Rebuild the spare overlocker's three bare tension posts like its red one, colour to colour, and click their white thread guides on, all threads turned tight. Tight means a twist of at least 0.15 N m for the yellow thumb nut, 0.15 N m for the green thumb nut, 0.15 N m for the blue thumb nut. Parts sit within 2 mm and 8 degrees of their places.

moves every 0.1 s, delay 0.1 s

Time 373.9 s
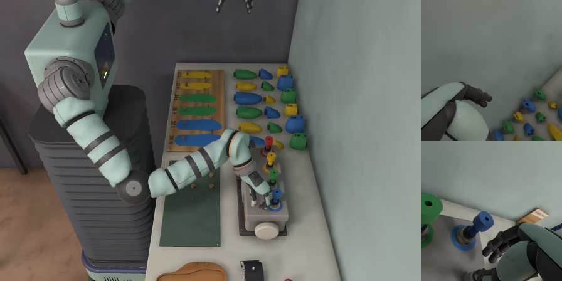C544 R536719417500600500570500428019t513523605i520555605m505555605e452687404 L520630539500600500400500502081t513510603i518411604m503410605e464600605

R500516496
R500517496
hold
Rt499501501
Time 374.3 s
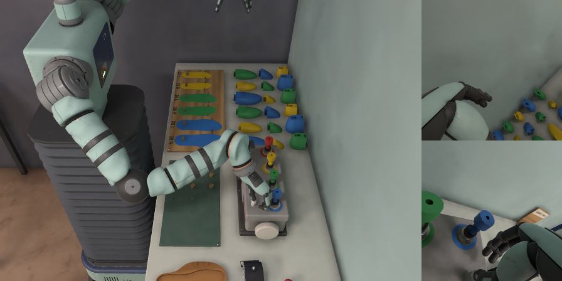C544 R536720417500600501570501428020t513523603i520555605m505555605e452687404 L519630540500600500400500502081t513510603i518411604m503410605e464600605

hold
Rt498502502
R500515496
R500508498
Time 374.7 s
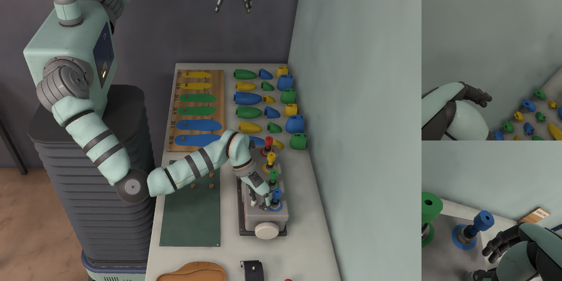C544 R536720417500600501570501428019t513523604i520555605m505555605e452687404 L519630540500600500400500502081t513510603i518411604m503410605e464600605

R499502499e500500499
R500498499
R499496500
R496495503
